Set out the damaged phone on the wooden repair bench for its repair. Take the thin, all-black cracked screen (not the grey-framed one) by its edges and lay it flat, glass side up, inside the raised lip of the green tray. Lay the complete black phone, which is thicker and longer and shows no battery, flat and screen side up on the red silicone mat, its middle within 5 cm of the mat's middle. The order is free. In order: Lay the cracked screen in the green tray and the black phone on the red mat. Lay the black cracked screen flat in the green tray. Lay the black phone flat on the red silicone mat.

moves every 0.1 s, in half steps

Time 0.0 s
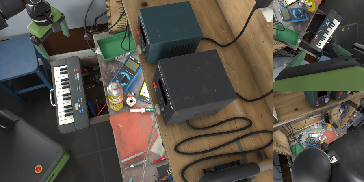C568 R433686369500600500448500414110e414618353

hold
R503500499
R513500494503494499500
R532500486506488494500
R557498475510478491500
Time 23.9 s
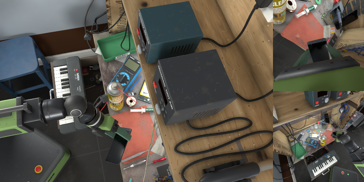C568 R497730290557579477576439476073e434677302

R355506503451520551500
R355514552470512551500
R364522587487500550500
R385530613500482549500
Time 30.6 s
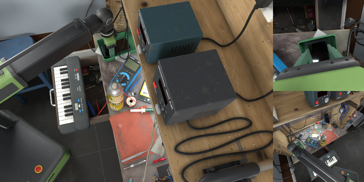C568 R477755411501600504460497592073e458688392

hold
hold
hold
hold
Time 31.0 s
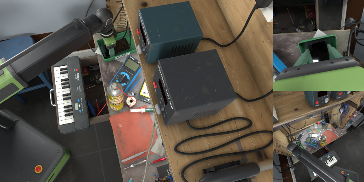C568 R477755410501600503460497592073e458688392

hold
hold
hold
hold
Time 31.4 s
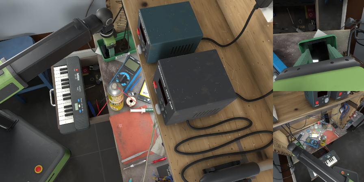C568 R477755410501600503460497592073e458688392

hold
hold
hold
hold
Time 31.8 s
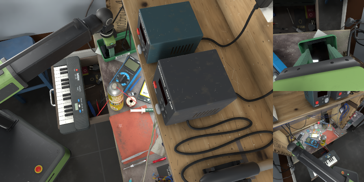C568 R477755410501600503460497592073e458688392

hold
hold
hold
hold
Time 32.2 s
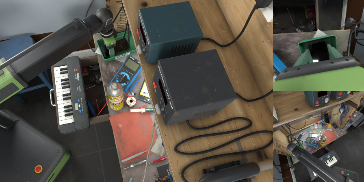C568 R477755410501600503460497592073e458688392

hold
hold
hold
hold
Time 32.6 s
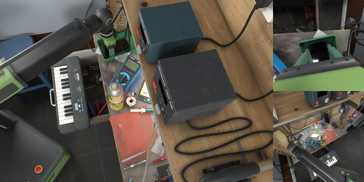C568 R477755410501600503460497592073e458688392

hold
hold
hold
hold
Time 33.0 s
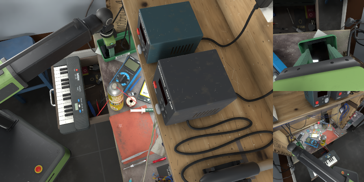C568 R477755410501600503460497592073e458688392

hold
hold
hold
hold
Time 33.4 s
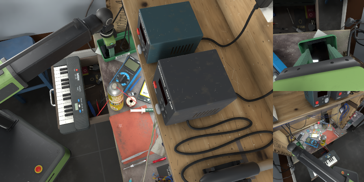C568 R477755410501600503460497592073e458688392

hold
hold
hold
hold
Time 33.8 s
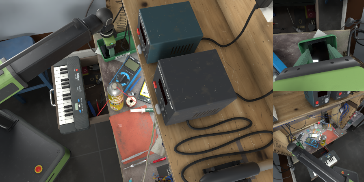C568 R477755410501600503460497592073e458688392

R502502501500500500500
hold
hold
hold
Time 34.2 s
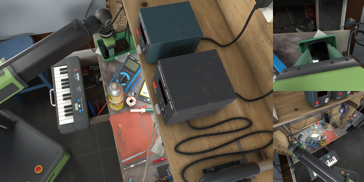C568 R477755410502600505459496591073e457688391

hold
R504502501497502503514
R504502501497502503508
hold
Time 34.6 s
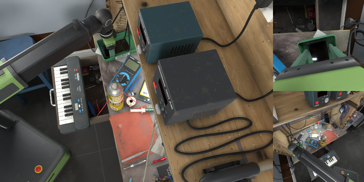C568 R477755411502600505459496591081e457688391

hold
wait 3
R503498499
R503486499e508484509
R504470499e508468509
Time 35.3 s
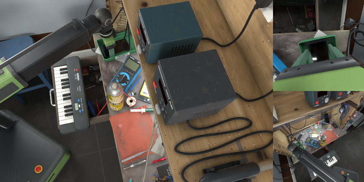C568 R477755411502600505459496591081e456688391

R504452499e510456508
R504444499e511446506
R503448499e507448504
R500462500e505462504
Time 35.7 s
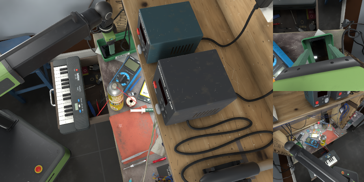C568 R477745411501600504459497591081e457679392

R500482500
hold
hold
R501500498
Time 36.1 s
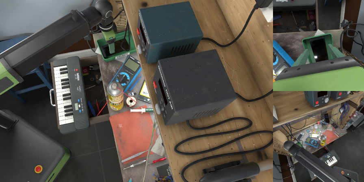C568 R477744411501600504460497591081e458677392

R494500485
R480500459497502501500
R466500433495502502500
R462500426494502504500
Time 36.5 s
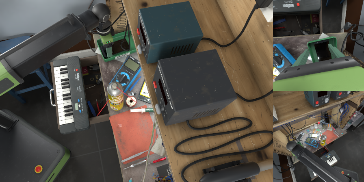C568 R473744403500600502461498592081e455677387

R472500446
R486500472
R495500490497500501500
hold
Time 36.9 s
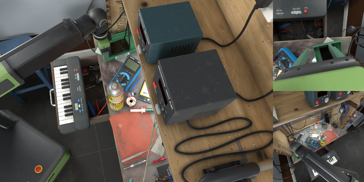C568 R471744398499600501461499592081e452677382

hold
hold
R503500491498500493500
R498500480498500489500
R500498464496500480500
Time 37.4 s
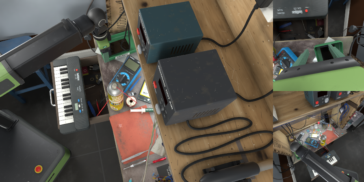C568 R471744397501600500461501592081e450677381

R496494450494500475500
R498490432492508468500
R493486422493518466500
R482482399492540468500
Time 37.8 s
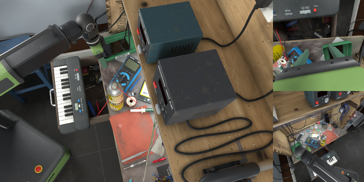C568 R470743386519598495466511593081e439677373

R475480382493558470500
R470482378496574473500
R469482380498580476500
R467484393501582479500
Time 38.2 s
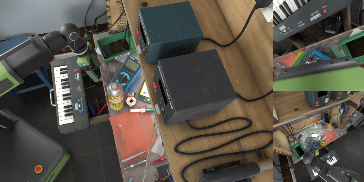C568 R465740366531594483506516599081e426677361

R472484397501582477500
R470486403503584478500
R472484402504584476500
R475486407507582475500
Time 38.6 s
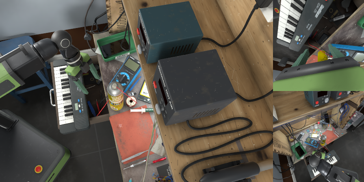C568 R460737348531590470555509583081e420677353

R478486410507580473500
R478488416509580474500
R483488420510580472500
R484492425512580472500
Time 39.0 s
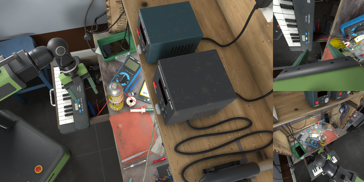C568 R457735335529587461585495553081e417677345

R487496432514578473500
R494498432514578473500
R505500436516578472500
R521500433517576468500
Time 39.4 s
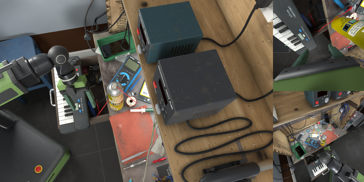C568 R455735321523586455597475502081e419677338

R540496427517572462500
R563492414517568455500
R588488405519560450500
R608490400524548449500
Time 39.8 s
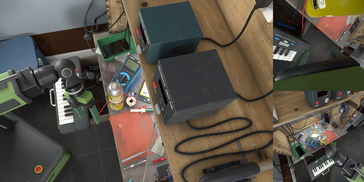C568 R465734307526585455579454460081e425677326

R620492408532536450500
R621502436547524455500
R613508471562516460500
R598506504573510466500
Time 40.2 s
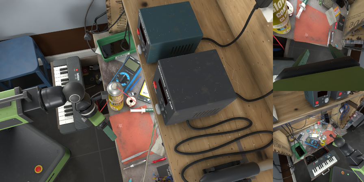C568 R483734295539586467558449437081e433677308

R583494529578506470500
R572478531573506472500
R565466527564506473500
R551464511546506478500
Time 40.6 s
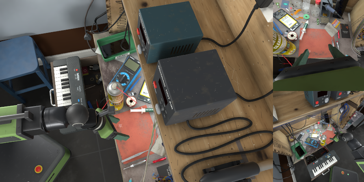C568 R498733299555583505546475415081e437677292

R533472503529504484500
R516482501516502491500
hold
hold
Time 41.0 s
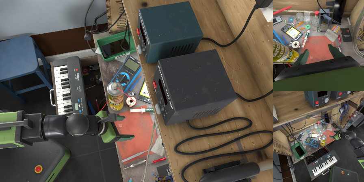C568 R502729300561578515542484411081e437677287

hold
hold
R500504500
R500516500e500516500
R500534500e502534501
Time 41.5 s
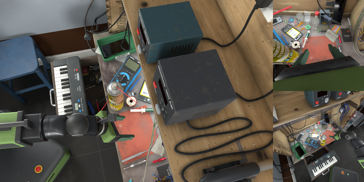C568 R502729300561578515542484411081e437678287

R500554500e504546501
R500566500e508554501
R500568500e508556501
R500564500e506556502
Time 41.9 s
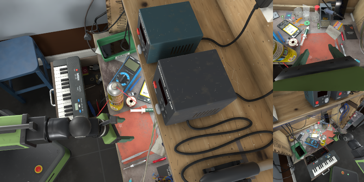C568 R502738300560579515543484411081e437687287

R500556500e500556500
R500544500e494548498
hold
hold
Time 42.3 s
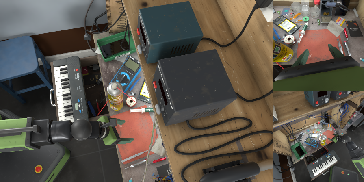C568 R502747300561578515543484411081e437695287

hold
R500498500500500500460
R502500501500500500460
R502500501500500500460
hold
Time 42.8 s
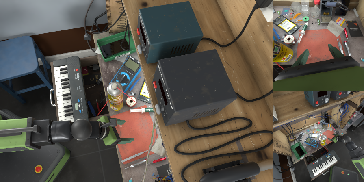C568 R503748300561578515542484411081e437695287

hold
hold
R500500500500500500460
R500500500500500500460
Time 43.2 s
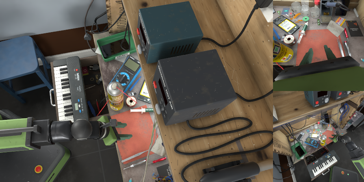C568 R503748300561578515542484411040e437695287

R501500498500500500473
hold
hold
R503496503501498498500
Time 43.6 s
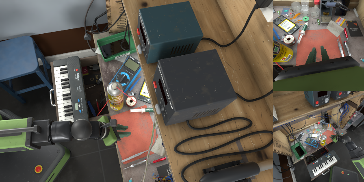C568 R503748300561578515543484411020e437695287

R514490509500494494500
R527480520500486487500
R545468528499480478500
R559454537500476470500
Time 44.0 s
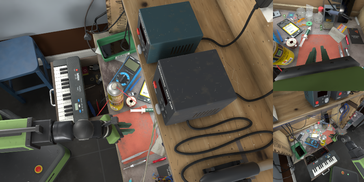C568 R507745303565574519547481414020e438695287

R567442540498474463500
R568436536497476461500
R568430530495478458500
R573428521490480456500
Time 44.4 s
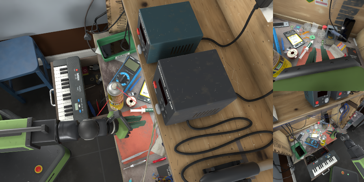C568 R520733309577557529554466423020e443695288

R577428510480482455500
R576438501468484457500
R572450499461484461500
R566468493452486469500
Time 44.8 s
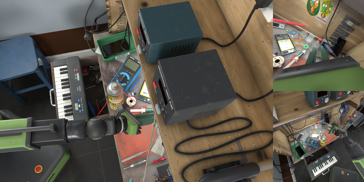C568 R531725310585544529551443436020e449695288

R559486489446488477500
R552500484444490485500
R551506481443492489500
R560504474450500491500
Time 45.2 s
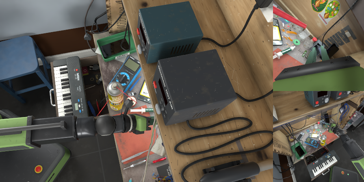C568 R543724307589542519546418466020e457695291

R574500464462510493500
R575490460489522494500
R567482466519528494500
R552476471541530493500
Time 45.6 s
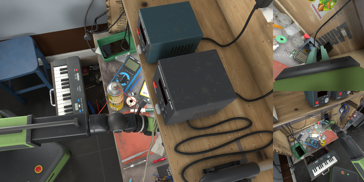C568 R554723302591541508541415467020e468695294

R543478474551530494500
R539482478554528495500
R537488479556526498500
R536494483557522501500
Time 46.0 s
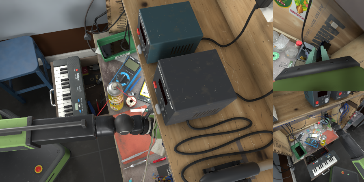C568 R561720298593536504530429436020e474695292

R535500478556522502500
R534508480557520507500
R533512478556520509500
R537516479557518511500
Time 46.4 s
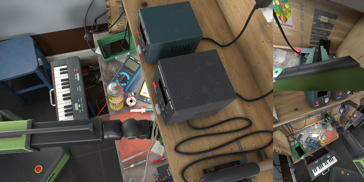C568 R568721294592538505521460411020e480695289

R539522478556516515500
R549526475551510518500
R557534463542506521500
R560530459530498519500
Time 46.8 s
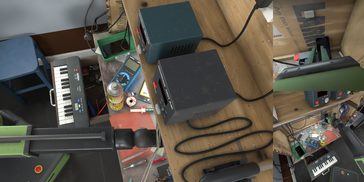C568 R575725289589544510518488402020e490695282

R559524459520492515500
R547516468513490511500
R532514479508490509500
R518508489
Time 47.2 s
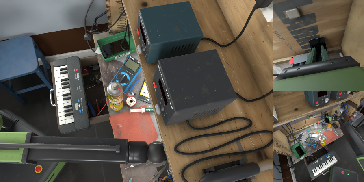C568 R584729283584550520523499403020e502695271

hold
hold
hold
R500500500500500500540
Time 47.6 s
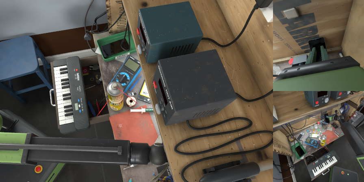C568 R585729283584550521524500403020e503695270

R500500500500500500540
R500500500500500500540
R500500500500500500540
R500500500500500500535
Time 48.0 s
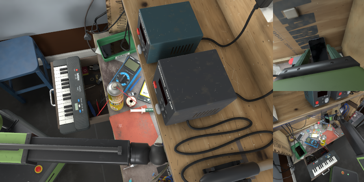C568 R585729283584550521524500403069e503695270

hold
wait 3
R502500501
R503504503501500503500
R504512506500500506500
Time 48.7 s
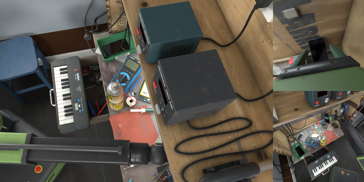C568 R585729283584550521524500403089e504695270

R510516508499500508500
R514520507497500509500
R517520506499502510500
R519514506
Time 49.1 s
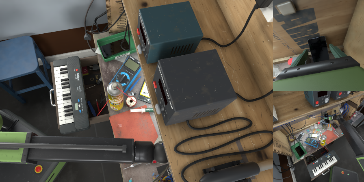C568 R587732284581555520524500403089e508695272

R520506505
R516500503
R511500504
hold
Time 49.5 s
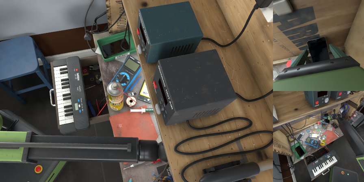C568 R590733285580556520523501403089e511695272

hold
hold
R500500500498498499494
hold
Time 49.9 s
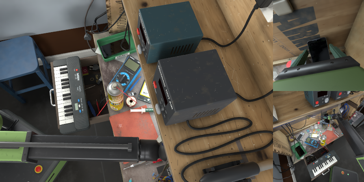C568 R590733285580556520523501403083e511695273

R500500500498498499494
hold
R500500500500500500494
hold
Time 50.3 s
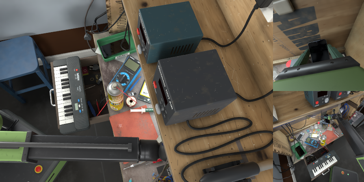C568 R590733285580556520524500403076e511695273

hold
R497498497
R495496496501500498494
R493488496502500494500
R491480497503500491500
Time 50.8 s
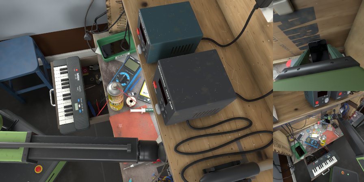C568 R590733285581555520524500403076e510695272

R487478495501500490500
R487478495501500490500
R490482499503500492500
R494486498502500494500
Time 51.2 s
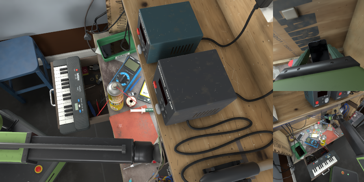C568 R588729284584550521524500403076e506695271

R496492499
hold
hold
hold
R499490497501502496500
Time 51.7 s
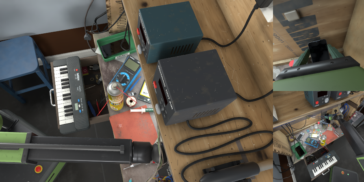C568 R587728284585549521524500403076e505695271

R496482494501504492500
R489464494503506484500
R482452492503508478500
R473438486503512472500
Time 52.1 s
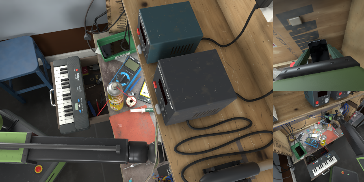C568 R586725283588543519522500402076e501695271

R468426483501514466500
R463426491493512466500
R460434501481510468500
R467454522468504476500
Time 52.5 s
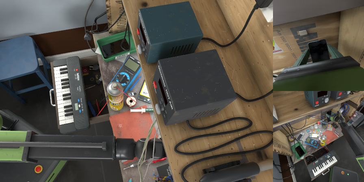C568 R580712281596524511513492401076e490695274

R478470535457500483500
R487484544449496489500
R489496551447494494500
R486502548446494498500
